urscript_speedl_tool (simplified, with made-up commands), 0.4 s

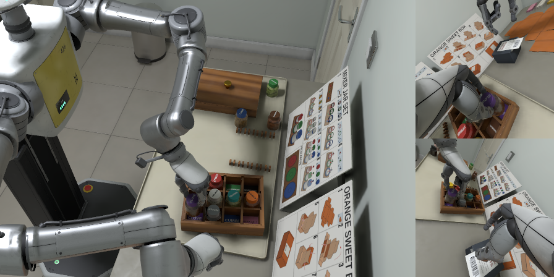R -16 905 392, -1 100 0, 70 1 72, 32, tips 13 17 134, 16 84 135, 7 47 80, -11 44 72. L -37 974 614, 5 100 -4, -81 6 58, 19, tips 14 -24 134, 16 -69 135, 7 -48 68, -12 -47 60. Base. Camera 1099, 0 76 65, 100 0 0

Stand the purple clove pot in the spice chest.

right: speedl(in_tool([0.000, 0.000, 0.000, 0.00, 0.00, 0.00]), a=5)
right: rq_move(178)
right: set_thumb([0.000, 0.000, 0.000])
right: set_index([0.000, 0.000, 0.000])
right: set_middle([0.000, 0.000, 0.000])
right: set_ring([0.000, 0.000, 0.000])
left: speedl(in_tool([0.000, -0.006, 0.025, -0.07, 0.02, 0.00]), a=5)
left: rq_move(246)
left: set_thumb([0.000, 0.000, 0.000])
left: set_index([0.000, 0.000, 0.000])
left: set_middle([0.000, 0.000, 0.000])
left: set_ring([0.000, 0.000, 0.000])
set_base([0.000, 0.000, 0.000])
